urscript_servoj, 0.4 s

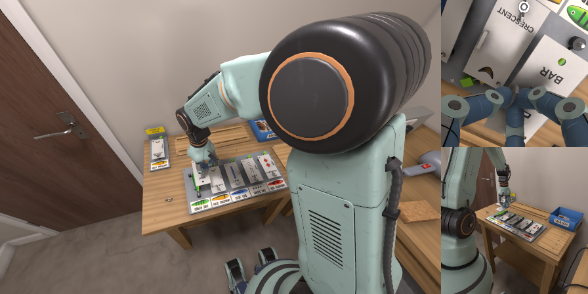R joints -21 16 108 -7 48 -64, 405 152 81, -1 -4 -100, 0 100 -4, 1, tips 0 -11 146, 6 4 145, -6 4 146. Torso joints 240. Base. Head -16 50. Camera 48 189 621, 62 -18 -77, -28 -96 0
servoj([-0.3718, 0.2873, 1.8936, -0.1283, 0.8366, -1.1186])
rq_move(254)
set_thumb([0.000, -0.011, 0.146])
set_index([0.006, 0.004, 0.145])
set_middle([-0.006, 0.004, 0.146])
set_torso([0.240])
set_base([0.000, 0.000, 0.0000])
set_head([-0.2787, 0.8723])

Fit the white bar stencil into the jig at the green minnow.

servoj([-0.4363, 0.3173, 1.9523, -0.1396, 0.7590, -1.0383])
rq_move(255)
set_thumb([0.000, 0.003, 0.139])
set_index([-0.004, -0.006, 0.137])
set_middle([0.005, -0.008, 0.137])
set_head([-0.2806, 0.8701])
